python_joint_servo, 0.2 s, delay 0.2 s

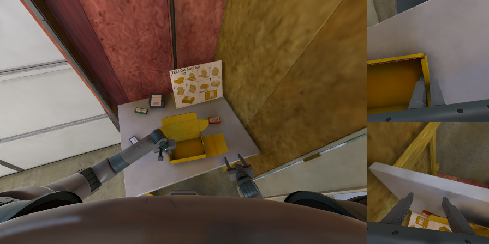R joints -31 17 -7 105 -18 -25 19, 398 -317 33, 78 -5 -62, -13 96 -24, 76. L joints 17 24 -55 99 30 -82 62, 431 88 30, 5 -14 -99, -14 98 -14, 9. Torso joints 942. Base. Head 0 57. Camera 121 -1 893, 54 0 -84, 0 -100 0
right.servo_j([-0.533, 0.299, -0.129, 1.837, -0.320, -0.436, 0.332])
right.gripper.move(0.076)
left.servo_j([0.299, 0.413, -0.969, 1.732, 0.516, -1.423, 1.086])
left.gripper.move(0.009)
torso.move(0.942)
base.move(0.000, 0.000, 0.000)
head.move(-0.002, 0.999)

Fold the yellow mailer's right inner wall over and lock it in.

right.servo_j([-0.467, 0.348, -0.180, 1.868, -0.206, -0.528, 0.342])
left.servo_j([0.328, 0.363, -1.005, 1.700, 0.462, -1.517, 1.121])
left.gripper.move(0.006)
